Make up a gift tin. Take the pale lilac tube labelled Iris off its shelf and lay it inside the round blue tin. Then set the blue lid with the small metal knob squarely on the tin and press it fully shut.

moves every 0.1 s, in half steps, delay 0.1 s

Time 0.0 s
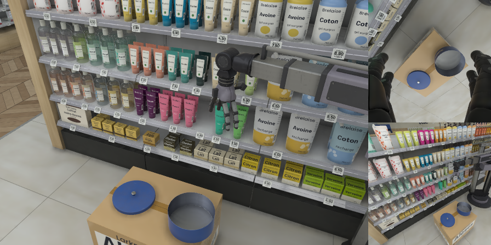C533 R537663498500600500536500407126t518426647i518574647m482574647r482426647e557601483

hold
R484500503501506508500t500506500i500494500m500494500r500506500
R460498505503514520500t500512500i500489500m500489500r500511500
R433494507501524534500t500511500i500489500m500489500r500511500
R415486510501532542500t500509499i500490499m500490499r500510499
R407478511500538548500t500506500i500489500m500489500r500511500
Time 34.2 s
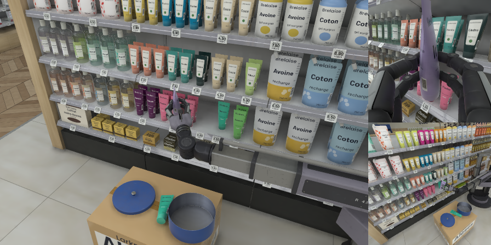C533 R489662528482476595598486516014t518486646i518516646m482520646r482481646e524675460

R500468500e500462498
hold
hold
hold
R479492488504488494500
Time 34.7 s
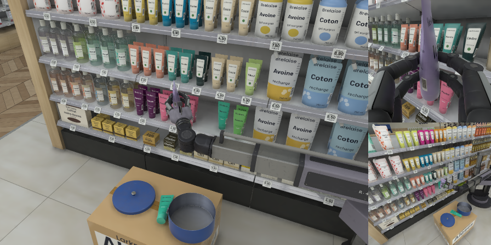C533 R489657528482478596598486516014t518486646i518516646m482520646r482481646e524670460

R454486477509474487500
R433484461514462479500
R423488452516456475500
R420496440516452471500
R423506434516452467500
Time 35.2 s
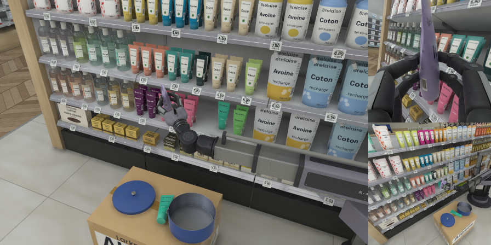C533 R477654521457474587589472536014t518486646i518516646m482519646r482481646e526671458

R431516429516454467500
R435526425515456465500
R442538420513456463500
R448548418513456459500
R460558419513458459500
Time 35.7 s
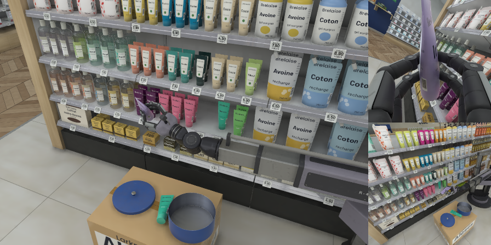C533 R456661499418485555552441561014t518486646i518516646m482519646r482481646e530671455

R468564421511462459500
R480572422511464457500
R488582423512464453500
R501588426510466451500
R509590432508468450500
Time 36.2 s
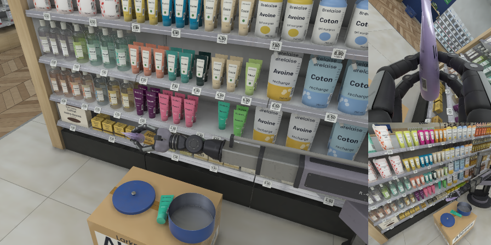C533 R450677480405511528510424564014t518486646i518516646m482519646r482481646e532671454

R521590439508470450500
R530592442508472448500
R542590449508474448500
R552590454508476446500
R561588460508476444500
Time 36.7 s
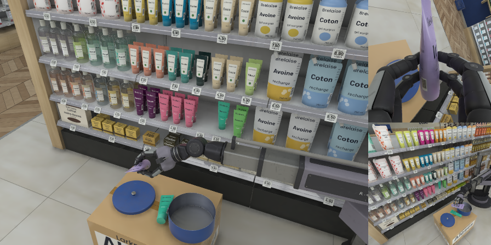C533 R456701464414550507461425554014t518486646i518516646m482519646r482481646e533671451

R569582467508478444500
R578574474506482444500
R584568478506486442500
R589558485506488442500
R595550487508488442500
